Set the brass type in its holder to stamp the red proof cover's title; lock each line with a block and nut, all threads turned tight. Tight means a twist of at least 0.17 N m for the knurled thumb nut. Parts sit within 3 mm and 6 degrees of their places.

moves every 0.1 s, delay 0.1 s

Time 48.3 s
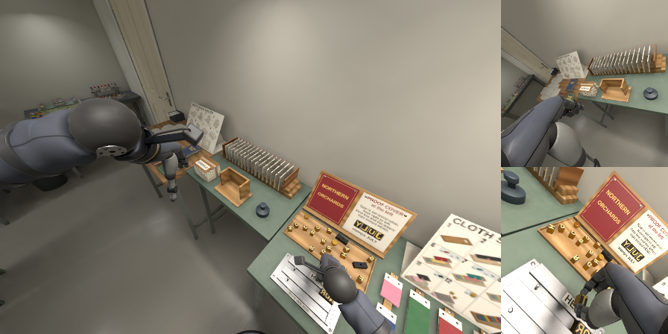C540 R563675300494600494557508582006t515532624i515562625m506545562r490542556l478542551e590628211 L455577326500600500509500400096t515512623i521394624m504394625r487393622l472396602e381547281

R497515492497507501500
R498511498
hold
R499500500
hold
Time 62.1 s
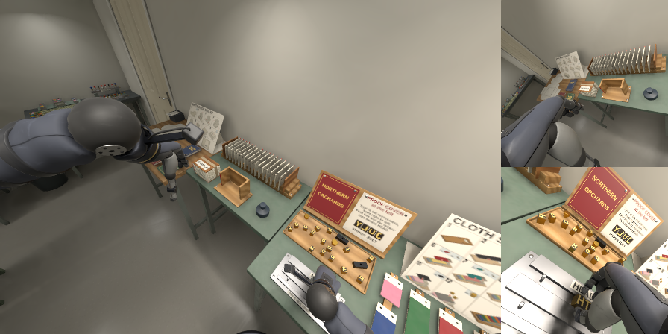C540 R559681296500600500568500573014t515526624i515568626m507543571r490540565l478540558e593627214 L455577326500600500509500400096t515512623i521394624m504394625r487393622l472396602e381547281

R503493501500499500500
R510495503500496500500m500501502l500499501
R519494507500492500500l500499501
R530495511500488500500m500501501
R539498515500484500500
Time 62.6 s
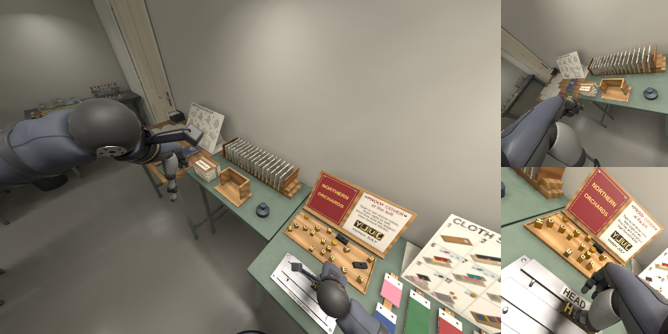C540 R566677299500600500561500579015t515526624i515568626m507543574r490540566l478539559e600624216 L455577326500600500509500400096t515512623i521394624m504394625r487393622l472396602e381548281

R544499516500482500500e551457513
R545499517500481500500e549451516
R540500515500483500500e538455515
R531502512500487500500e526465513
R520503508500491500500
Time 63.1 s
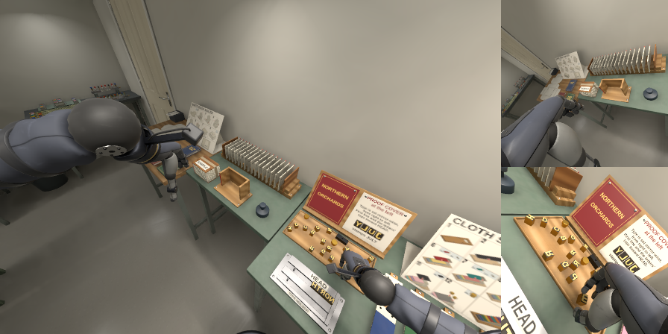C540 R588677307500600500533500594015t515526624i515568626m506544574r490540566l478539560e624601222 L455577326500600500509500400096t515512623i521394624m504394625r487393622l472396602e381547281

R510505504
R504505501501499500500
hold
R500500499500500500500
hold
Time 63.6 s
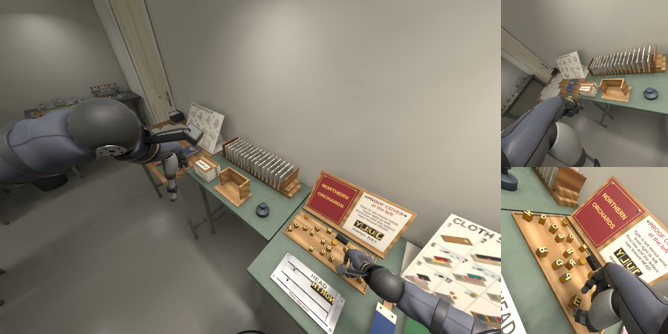C540 R592679309500600500527500596015t515526624i515568626m506544574r490540566l478539560e627596224 L455577326500600500509500400096t515512623i521394624m504394625r487393622l472396602e381547281

R500500500
R500502501
R500506502
R500509502
R501510501
R501509500
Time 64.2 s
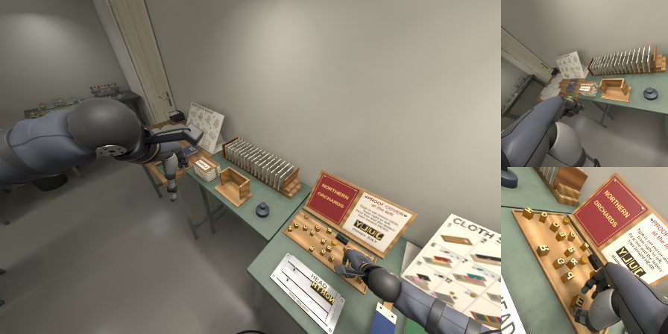C540 R593682309500600500527500596015t515526624i515568626m506544574r490540566l478539560e627598225 L455577326500600500509500400096t515512623i521394624m504394625r487393622l472396602e381547281

R500506500i500499500
R500502500t500505500i500495500
hold
Ri500494500
Rt500504500i500496500
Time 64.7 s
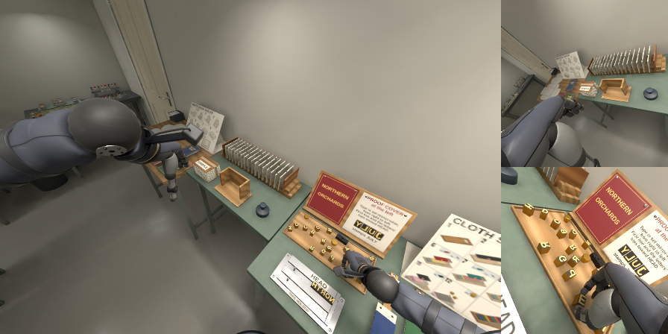C540 R593684309500600500527500596009t515530624i515564626m506544574r490540566l478539560e625600224 L455577326500600500509500400096t515512623i521394624m504394625r487393622l472396602e381547281

Rt500503499i500496499
Rt501508498i502492497m500500498r500500498l501500498
Rt501512496i502488495m500500497r500500497
Rm500500497r500500497l501500497
R500496500t501513496i501488496m500500497r500500497
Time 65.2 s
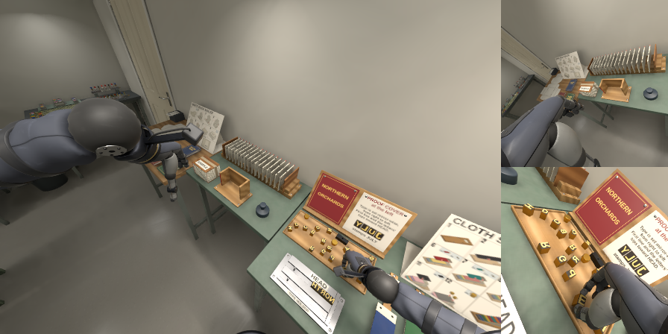C540 R593684309500600500527500596007t515531624i516561625m506544572r490540564l479539558e625600224 L455577326500600500509500400096t515512623i521394624m504394625r487393622l472396602e381547281

R500491500m500500497r500500497l501500497
R499485499500498500500m500500497r500500497
R498481499500496500500
R495482499500491500500i502488497m500500497r500501497l500500498
R491488498500483500500
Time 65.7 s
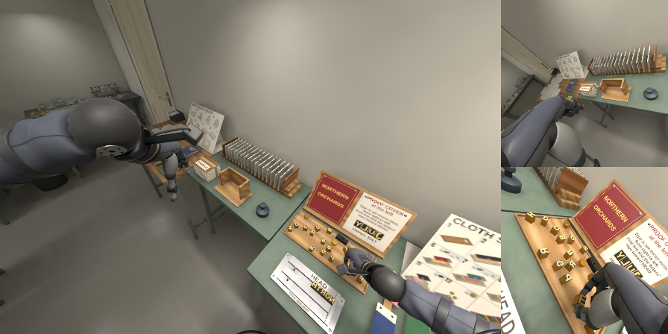C540 R592677309500600500523500597006t515532624i515561625m506544568r490540560l479539554e628595225 L455577326500600500509500400096t515512623i521394624m504394625r487393622l472396602e381547281

R487494497500473500500m500500497r500501498l500501498e516467522
R483498495500464500500
R481500494499462500500m500500497r500501498l500501499
R482500495499464500500
R485499496500467500500
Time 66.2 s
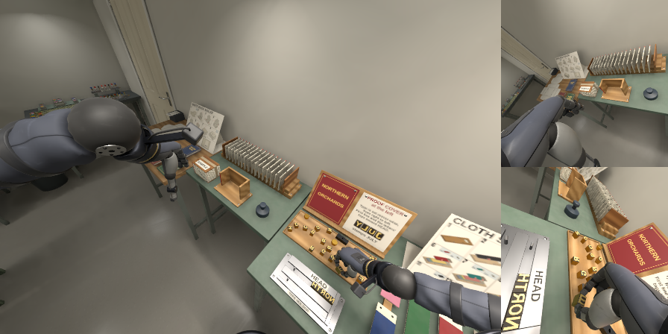C540 R583675307500600500465500594006t515532624i516561625m507544564r490541557l479540552e636578237 L455577326500600500509500400096t515512623i521394624m504394625r487393622l472396602e381547281

R489499497500474500500m500501499r499502499l500501499
R491499498500481501500
R492500497500483501500e499498510
R492500497500483500500
R492500497500483500500
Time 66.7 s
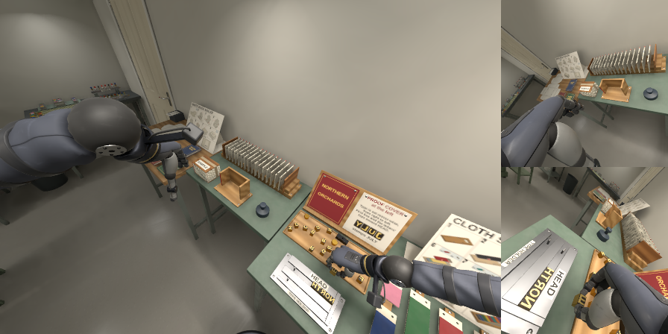C540 R578675305500600500429500570007t515532624i516561625m507545562r490543556l478541551e637572248 L455577326500600500509500400096t515512623i521394624m504394625r487393622l472396602e381547281

R491499498500483500500
R490500498500482500500
R490500497500480500500
R490499497500480500500
R487499496500474500500
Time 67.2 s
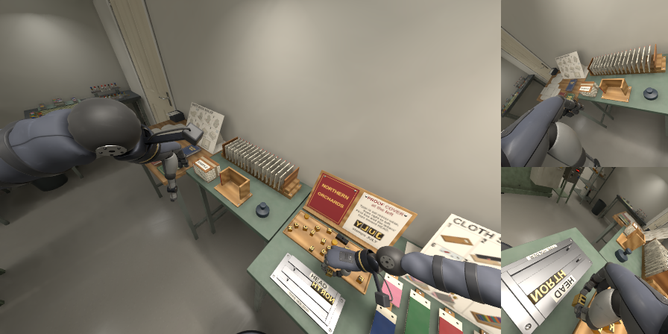C540 R573675304501600500409501542007t515532624i516561625m507545562r490543556l478541551e636574251 L455577326500600500509500400096t515512623i521394624m504394625r487393622l472396602e381547281

R482499496500465500500
R479500495499459499500
R479500495500458498500
R479500494501458496500
R480500494502459494500e481523527
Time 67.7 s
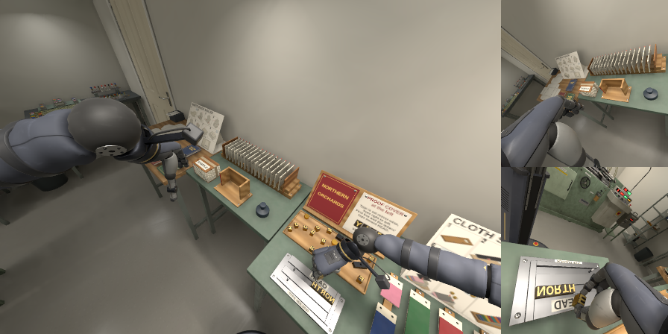C540 R563675301502600501404502474007t515532624i516562626m507545562r490543556l478541551e631586258 L455577326500600500509500400096t515512623i521394624m504394625r487393622l472396602e381547281

R482500495503464493500
R486502495504472494500
R491507496503482496500t503512497
R496512498501491498500
R499511499500496499500
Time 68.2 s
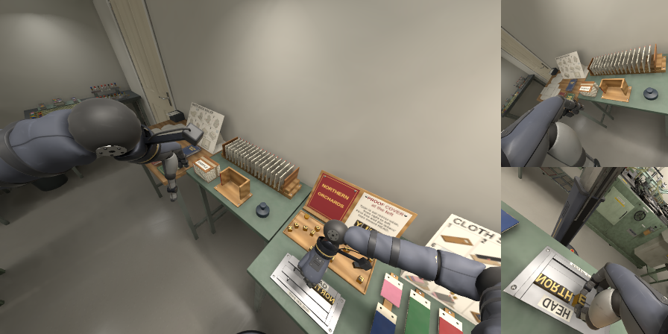C540 R556677299509599510431514429007t516532624i516562626m507545562r490543556l478541551e622596269 L455577326500600500509500400096t515512623i521394624m504394625r487393622l472396602e381547281

R499505499
hold
Rt500512497
hold
R500501500
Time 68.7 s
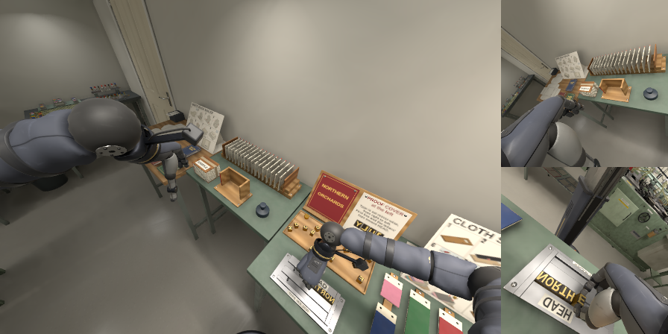C540 R555679299510599510433514427007t516532624i516562626m507545562r490543556l478541551e620598270 L455577326500600500509500400096t515512623i521394624m504394625r487393622l472396602e381547281

R499503500
R498504499
R497504498
R499504499498500502500
R502504500494500505500
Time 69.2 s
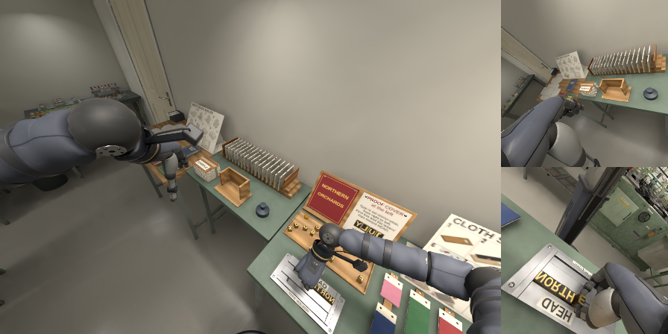C540 R554681299509599510432514428007t515531624i516561626m507545562r490543556l478541551e620599270 L455577326500600500509500400096t515512623i521394624m504394625r487393622l472396602e381547281

R504504501493500507500
R504504500494500506500
R503502499496500504500t501511496i501490496
R502501499
hold
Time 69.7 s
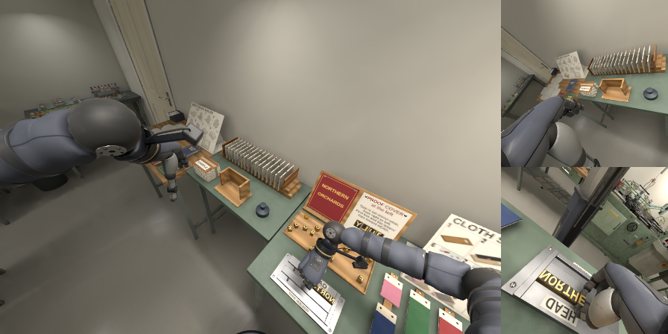C540 R556683299500600500432500427007t515531624i515561625m507545562r490543556l478541551e619600270 L455577326500600500509500400096t515512623i521394624m504394625r487393622l472396602e381547281

Rt502513497i502489497
hold
Rt501506499i501494499
Rt500500499i500500499
Rt500498500i500501500
Rt500497500i500503500
Rt500497500
R500500500
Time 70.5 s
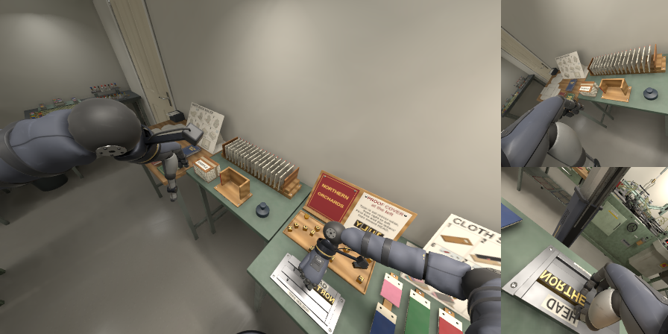C540 R556683299500600500432500427010t515529624i516563625m507545562r490543556l478541551e619600270 L455577326500600500509500400096t515512623i521394624m504394625r487393622l472396602e381547281

Ri499502500
Ri499502500
hold
Ri500502500
R500499500
Ri500501500
R500496500m500499504r500499502l500499502
R500491500m500499506r500498506l501498505
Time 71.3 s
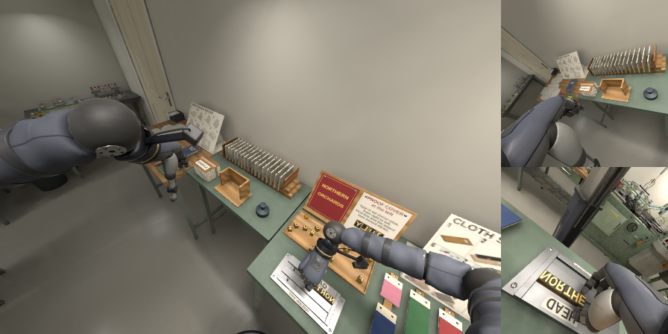C540 R556683299500600500432500427014t515527624i515567625m507545562r490543556l478541551e619600270 L455577326500600500509500400096t515512623i521394624m504394625r487393622l472396602e381547281

R500489501i500501500m500500506r500499504l500499504
R501492503t500499500m500500503r500497504
R503494509m500500502r500498504l500500502
R506493517500501500500m500500502
R509494527500502500500
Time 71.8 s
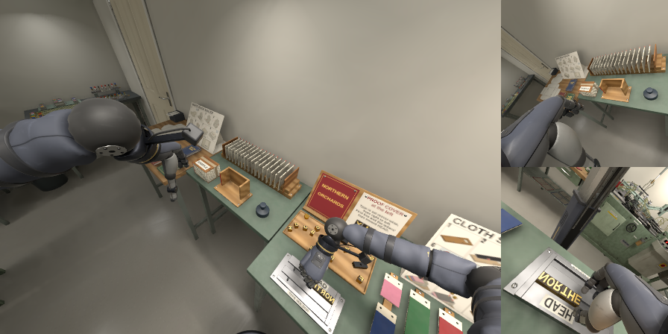C540 R557678301500600500432500427015t515526624i515568625m507544569r490539562l478540556e620599270 L455577326500600500509500400096t515512623i521394624m504394625r487393622l472396602e381547281

R513497537500502500500m500500502r500500502l501500502
R515500542500502500500m500500502r500501502
R516500543500503499500m499500502
R514500539m499500502l500500501
R511502531500502500500m500500502
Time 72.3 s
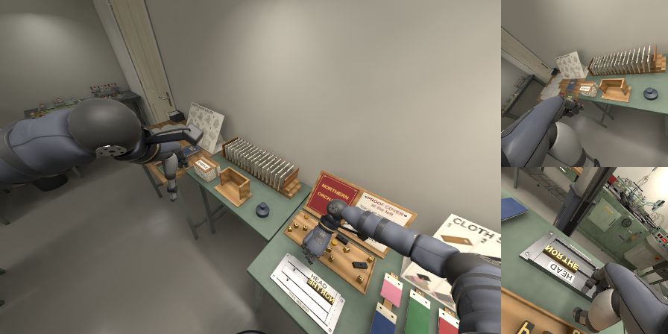C540 R564677320500600500429500430015t515526624i515568625m506544572r490540566l479540558e615600278 L455577326500600500509500400096t515512623i521394624m504394625r487393622l472396602e381547281

R507504521m500500502
R504505511
R502505504
Re500497502
hold
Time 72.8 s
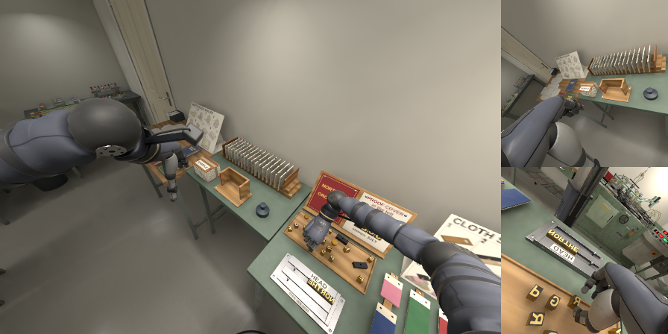C540 R568679330500600499427499431015t515526624i515568625m506544574r490540566l478540559e609602284 L455577326500600500509500400096t515512623i521394624m504394625r487393622l472396602e381547281

hold
hold
R499504499
R499507499501499500500
R499510499
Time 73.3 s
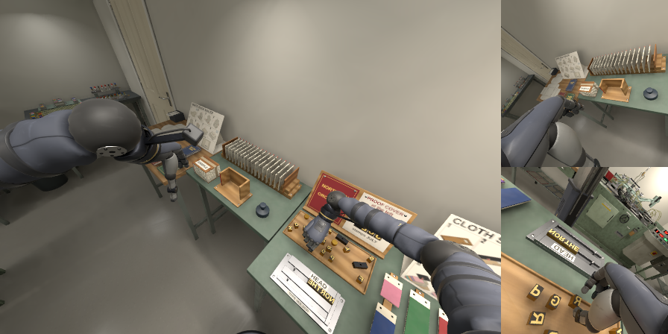C540 R567680330500600500427500431015t515526624i515568625m506544574r490540566l478540559e609601284 L455577326500600500509500400096t515512623i521394624m504394625r487393622l472396602e381548281

R499510499
R500508500
R500504500t500503500i500497500
Rt500504500i500496500
R500500500i500496500
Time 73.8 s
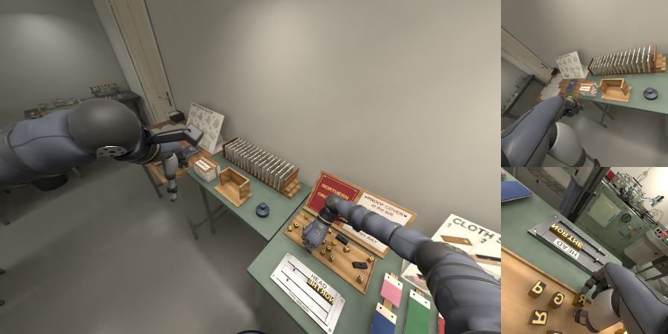C540 R567684330500600500428500431014t515527624i515567625m506544574r490540566l478540559e607603284 L455577326500600500509500400096t515512623i521394624m504394625r487393622l472396602e381548281

Rt500503500i500496500
R500500500t500503500i500496500
Rt500503500i500498500
Rt500502499i500497499
Rt500506498i501493498m500500498r500500498l501500499
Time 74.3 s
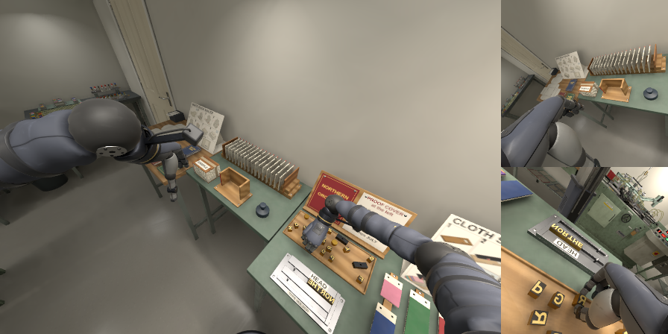C540 R567684330500600501428500431008t515531624i515563626m506544574r490540566l478540559e607603284 L455577326500600500509500400096t515512623i521394624m504394625r487393622l472396602e381548281

Rt501511497i502488496m500500497r500500497l501500497
Rm500500497r500500497
R500499500t501512497i502489497m500500497r500500497l501500498
R500494500m500500497r500500497l500500498
R500488500m500500497r500500497l500500498
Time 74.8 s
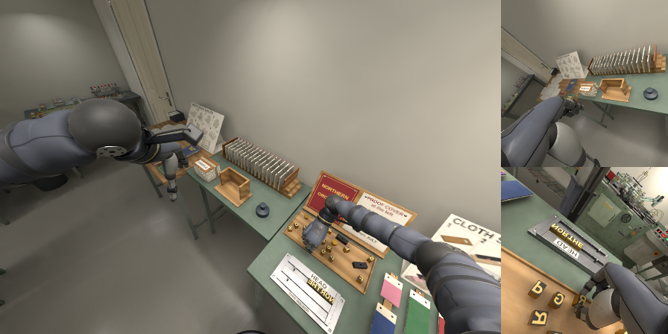C540 R567684330500600500428500431006t515532624i516562625m506544570r490540562l479540556e607603284 L455577326500600500509500400096t515512623i521394624m504394625r487393622l472396602e381548281

R500483499500502500500m500500497r500500497l500500498
R499480498499506500500
R498484495499513500500i501488496m500500497r500501497l500501498
R497490493500522500500
R495495490500532500500m500500497l500501498
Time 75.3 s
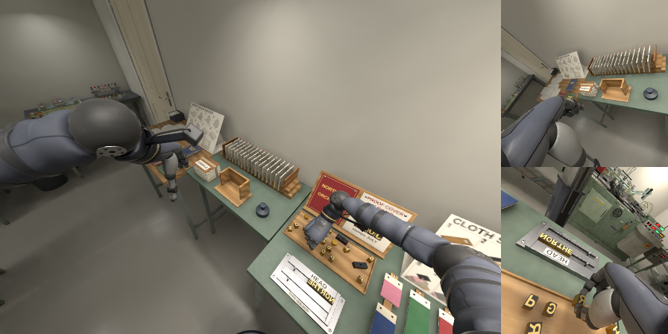C540 R567676329500600500419500442006t515532624i516562625m506544566r490540558l478540553e612600281 L455577326500600500509500400096t515512623i521394624m504394625r487393622l472396602e381547281

R494499487500539500500
R493500486501542500500m500501498r500501499l500501499e527484467
R493500486501543500500
R494500487500540501500
R494500489500535501500r499502499
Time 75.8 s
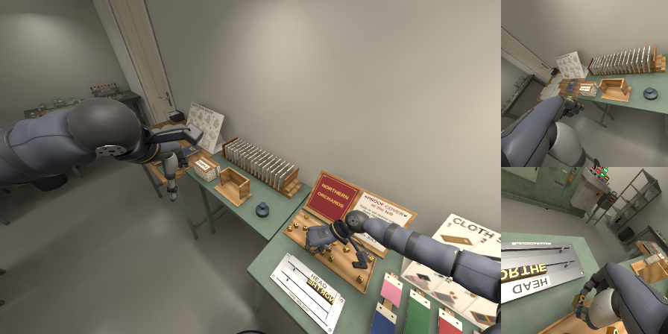C540 R563675322501600500401501513007t515532624i515562625m506545563r490541556l478542551e625593265 L455577326500600500509500400096t515512623i521394624m504394625r487393622l472396602e381547281

R494500490500532500500
R494500490500530500500e506498481
R494500490501529501500e502510474
R495500490501529501500e497520468
R495499490500532500500e492528464
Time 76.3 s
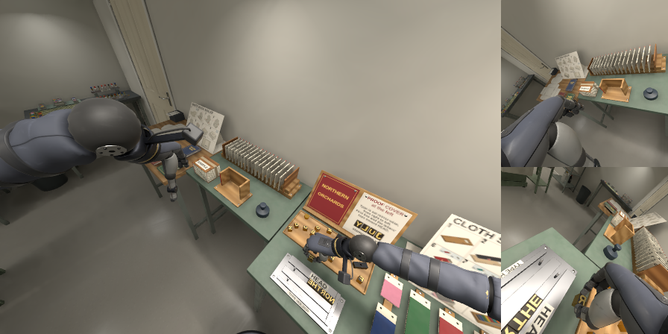C540 R560675316500600500424500566007t515532624i515562625m506545563r490543556l478542551e630590253 L455577326500600499509500400096t515512623i521394624m504394625r487393622l472396602e381547281

R494500490500534500500e483537459
R494500490500538500500e471547451
R495500488500542499500e457552449
R495500487499544498500e447552454
R494500487497544499500e439548465
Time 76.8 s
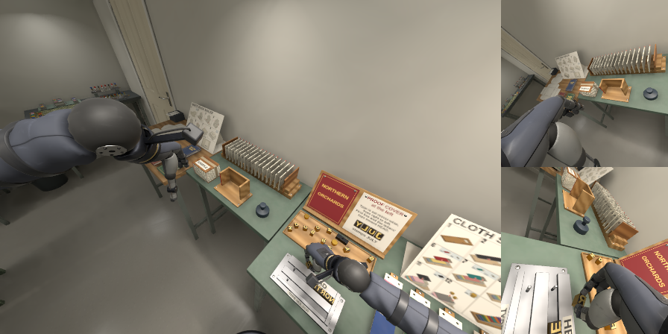C540 R557675310499600500485500599007t515532624i515562625m506545563r490543556l478542551e618611230 L455577326500600500509500400096t515512623i521394624m504394625r487393622l472396602e381547281

R493501487495544500500e436542476
R492501488493543501500e435536487
R493502490493537502500e444527495
R494504492494528503500e458517500
R496509495495518502500
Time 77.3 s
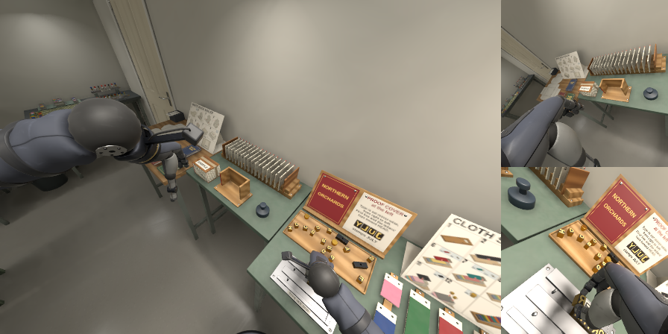C540 R554675304494599492557510581007t515532624i515562625m506545563r490543556l478542551e586632217 L455577326500600500509500400096t515512623i521394624m504394625r487393622l472396602e381547281

R498513498497509501500
R499510499499504501500
R499504499500501500500
hold
hold
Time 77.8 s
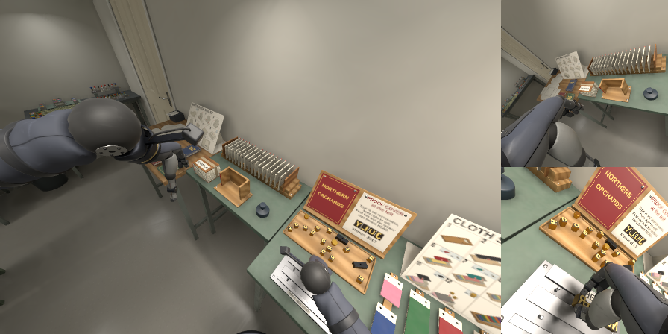C540 R553679302491599490568514572007t515532624i515562625m506545563r490543556l478542551e578634217 L455577326500600500509500400096t515512623i521394624m504394625r487393622l472396602e381547281

hold
R500501501
R500503501
R501504501
R502504501
R501504500502500498500
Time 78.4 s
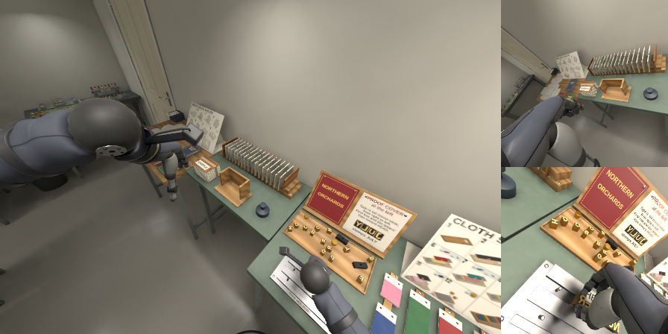C540 R553680303491599490567514573007t515532624i515562625m506545563r490543556l478542551e578634217 L455577326500600500509500400096t515512623i521394624m504394625r487393622l472396602e381547281

R499504497506500494500
R499504496508500493500
R501504496506500495500
R501503497504500497500
hold
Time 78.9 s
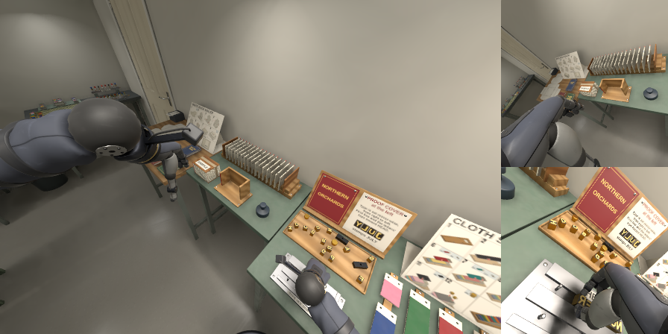C540 R553683302499600499568502573007t515531624i515561625m506545563r490543556l478542551e578633214 L455577326500600500509500400096t515512623i521394624m504394625r487393622l472396602e381547281

R501500499
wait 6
Rt501509498i501493498
R501500499t500502499i500498499
Rt500499500i500501500
Rt500498500i500502500
Rt500497500i500503500
